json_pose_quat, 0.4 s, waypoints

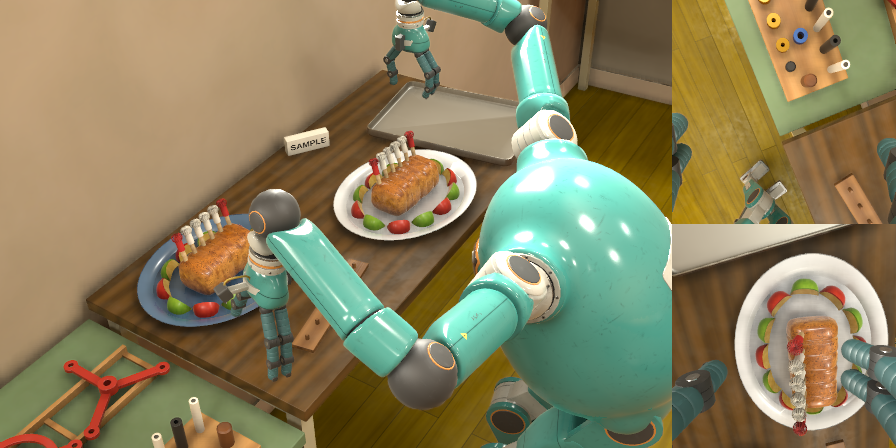R 405 -390 1090, -1 0 -100, -93 37 1, 80, tips 0 -49 146, 12 48 147, -12 48 146. L 438 450 1090, 18 11 -98, 75 -66 7, 126, tips 0 75 145, 12 -74 147, -12 -74 147. Base. Camera -31 1316 2048, 28 -74 -61, -95 -31 -6
{"right": {"position": [0.405, -0.390, 1.090], "rotation": [0.003, 0.560, -0.829, -0.003], "gripper": 0.080, "thumb": [0.000, -0.049, 0.146], "index": [0.012, 0.048, 0.147], "middle": [-0.012, 0.048, 0.146]}, "left": {"position": [0.438, 0.450, 1.090], "rotation": [0.012, -0.903, -0.415, -0.107], "gripper": 0.126, "thumb": [0.000, 0.075, 0.145], "index": [0.012, -0.074, 0.147], "middle": [-0.012, -0.074, 0.147]}, "base": [0.000, 0.000, 0.000]}

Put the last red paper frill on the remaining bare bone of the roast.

{"done": true}
